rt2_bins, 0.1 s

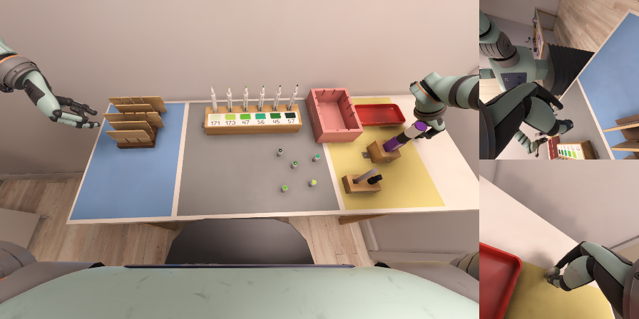R 467 -598 27, 0 0 -100, -38 -93 0, 3, tips 13 29 104, 13 51 105, 5 37 61. L 401 350 205, 25 -49 -83, 89 46 -1, 15, tips 13 -20 104, 12 -59 105, 6 -36 62. Base. Head 0 57. Camera 123 0 551, 43 0 -90, 0 -100 0

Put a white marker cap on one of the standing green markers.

0 128 128 133 128 128 128 255 128 128 128 128 128 128 128 128 127 128 128 128 128 128 128 210 128 128 128 128 128 128 128 128 128 128 128 128 128 128
